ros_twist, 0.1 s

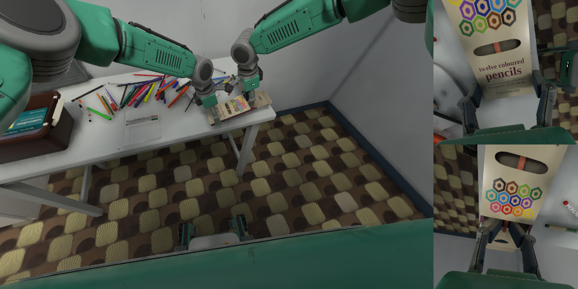R 593 -209 56, 4 -23 -97, 99 15 1, 16. L 571 -62 18, 4 -24 -97, -99 -16 0, 88. Base. Camera 114 -10 506, 53 -7 -84, -13 -99 0

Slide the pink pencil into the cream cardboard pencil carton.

right_twist: {linear: {x: 0.000, y: -0.005, z: 0.002}, angular: {x: 0.00, y: 0.00, z: 0.00}}
right_gripper: {position: 0.022}
left_twist: {linear: {x: 0.000, y: 0.000, z: 0.000}, angular: {x: 0.00, y: 0.00, z: 0.00}}
left_gripper: {position: 0.086}
cmd_vel: {linear: {x: 0.000, y: 0.000}, angular: {z: 0.00}}
